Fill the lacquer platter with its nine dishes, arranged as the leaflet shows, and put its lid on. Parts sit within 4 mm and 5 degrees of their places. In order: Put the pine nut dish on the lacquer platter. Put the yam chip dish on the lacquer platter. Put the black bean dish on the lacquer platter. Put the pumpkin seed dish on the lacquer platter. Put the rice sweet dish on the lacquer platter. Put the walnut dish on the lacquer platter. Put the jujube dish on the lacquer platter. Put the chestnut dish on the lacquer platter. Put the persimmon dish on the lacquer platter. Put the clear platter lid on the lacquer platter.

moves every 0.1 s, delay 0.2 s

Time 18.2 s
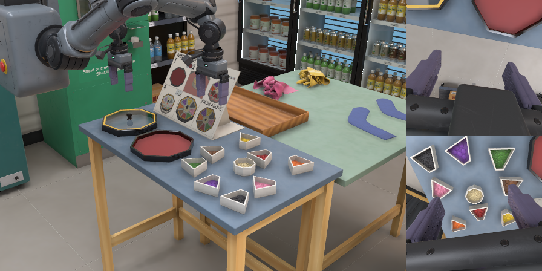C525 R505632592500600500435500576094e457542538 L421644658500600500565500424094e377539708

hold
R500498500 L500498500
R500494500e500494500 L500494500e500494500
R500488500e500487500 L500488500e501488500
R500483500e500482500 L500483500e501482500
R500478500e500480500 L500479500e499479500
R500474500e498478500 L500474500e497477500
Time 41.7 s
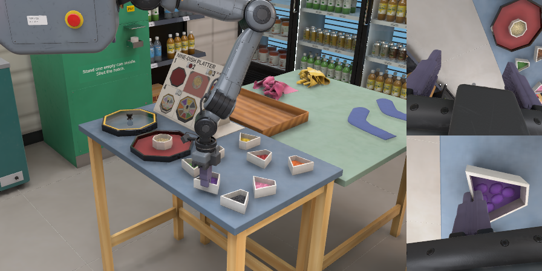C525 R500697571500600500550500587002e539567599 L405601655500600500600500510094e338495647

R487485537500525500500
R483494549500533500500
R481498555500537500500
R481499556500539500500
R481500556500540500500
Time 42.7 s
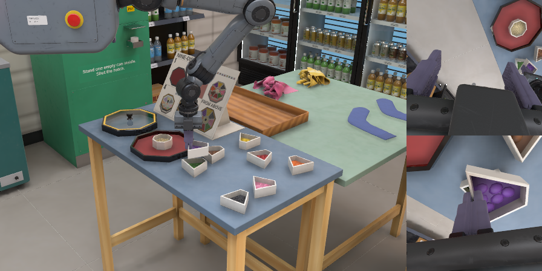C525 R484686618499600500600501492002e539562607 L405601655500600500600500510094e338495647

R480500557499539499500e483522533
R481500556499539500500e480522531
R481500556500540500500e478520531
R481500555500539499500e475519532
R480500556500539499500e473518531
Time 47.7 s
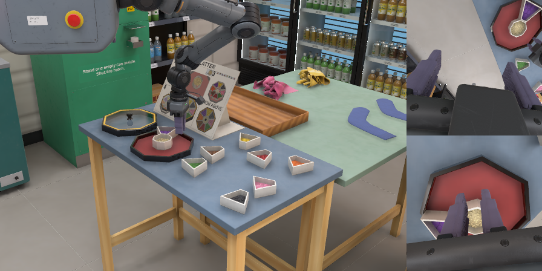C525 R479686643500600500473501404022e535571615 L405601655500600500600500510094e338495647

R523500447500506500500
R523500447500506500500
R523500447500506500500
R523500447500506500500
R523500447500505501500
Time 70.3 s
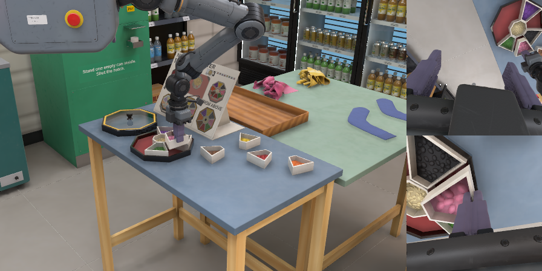C525 R476689634500600501562500422002e534574613 L405601655500600500600500510094e339495648

hold
R500500500
R500502501
R499505501
R498508502
R498510502
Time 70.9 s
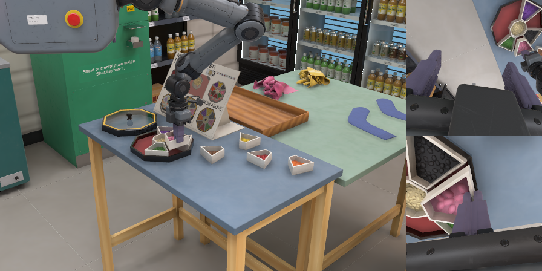C525 R475690634500600500562500421002e534575613 L405601655500600500600500510094e338495648

R498512503
R499512502
R500512500
R500511500
R500509500
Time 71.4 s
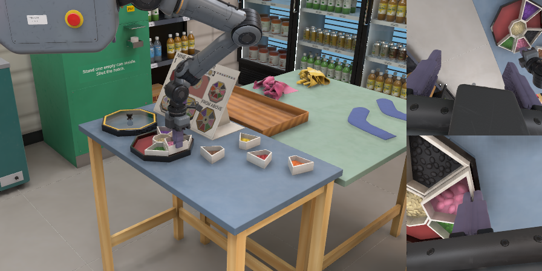C525 R475697635500600500562500421002e532580614 L405601655500600500600500510094e338495648

R500505500
R500502500
hold
hold
hold
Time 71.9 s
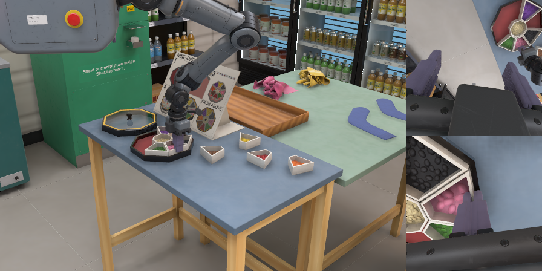C525 R475699635500600500562500421002e531581614 L405601655500600500600500510094e338495648

R500501500500500500520
hold
hold
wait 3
R500497500
R500492500500499500500
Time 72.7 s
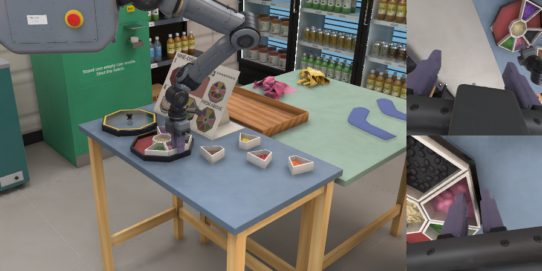C525 R475700635500600500562500421022e531582614 L405601655500600500600500510094e338495648

R502484501500497500500
R505479500500493500500
R511480498500484500500
R517484497500474500500
R522491497500467500500
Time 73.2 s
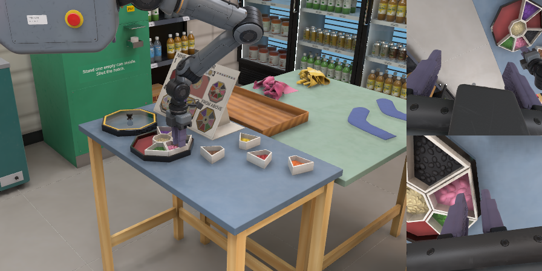C525 R476692635500600500569501427022e533577613 L405601655500600500600500510094e338495648

R525497497500463500500
R526500497500461500500
R526500497500460500500
R525500496500461500500
R524500497500462500500
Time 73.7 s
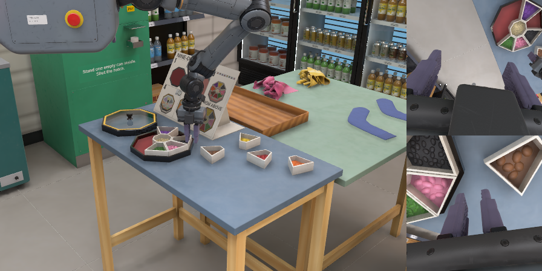C525 R489689633500600500599500486022e538566609 L405601655500600500600500510094e338495648

R522500498500467499500
R517500498500475500500
R509500498500485500500
R504500499500494500500
hold
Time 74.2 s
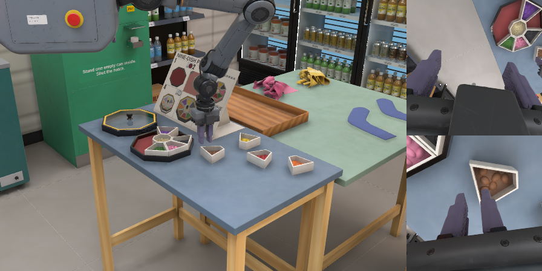C525 R501689632500600500589500546022e540559606 L405601655500600500600500510094e338495648

hold
hold
R500502500
R500506500
R500513500
R500520500500499500500
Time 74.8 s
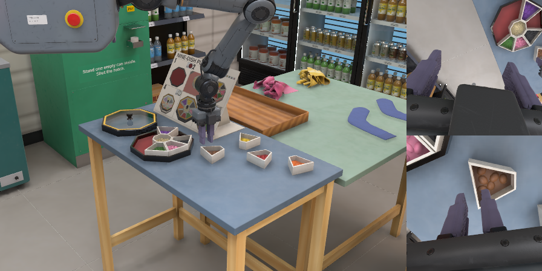C525 R501689632500600500588500547022e540559606 L405601655500600500600500510094e338495648

R500522500
R500521500501500500478
R500515500
R500508500
hold
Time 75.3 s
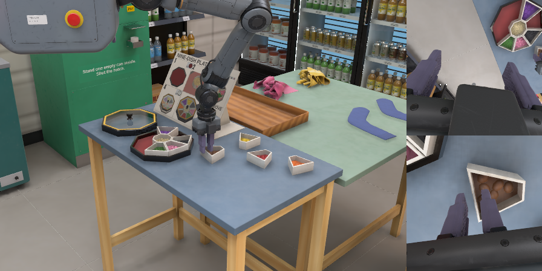C525 R501700632500600500588500547022e537568608 L405601655500600500600500510094e338495648

hold
hold
R501497500
R500493500
R500483501
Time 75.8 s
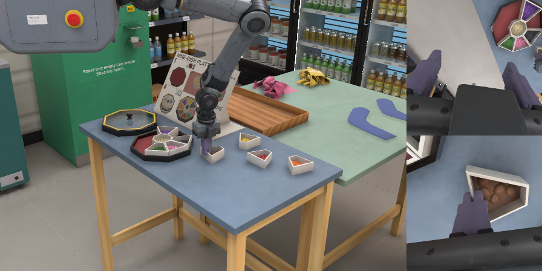C525 R501701632500600500588500547003e537569608 L405601655500600500600500510094e338495648

R498475501
R491472504500502500500
R481474507499505500500
R467483513499508500500
R455492518500511500500
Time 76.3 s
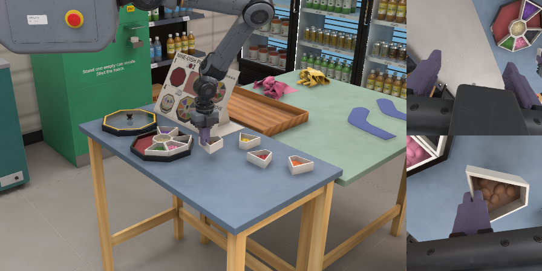C525 R497688633500600500590500544002e539561607 L405601655500600500600500510094e338495648

R447498521500512500500e485534525
R445499521500513500500e479537531
R446500522500513499500
R446500521500513500500
R445500522500514500500
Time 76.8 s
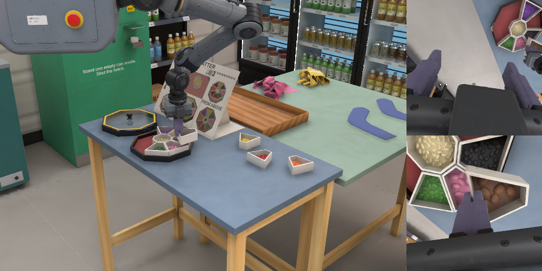C525 R472686643500600500597500524002e533575617 L405601655500600500600500510094e338495647

R446500521500514500500
R446500522500513500500
R449502520500512500500
R456504517500511500500e460516526
R467505512500508500500e469505524
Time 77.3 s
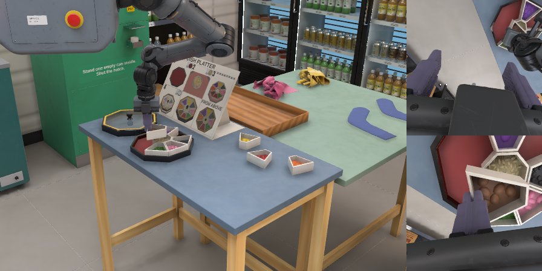C525 R442687655500600500600500499002e512594634 L405601655500600500600500510094e338495647

R482503507500504500500e482500516
R494502503500502500500
R499501500
hold
hold
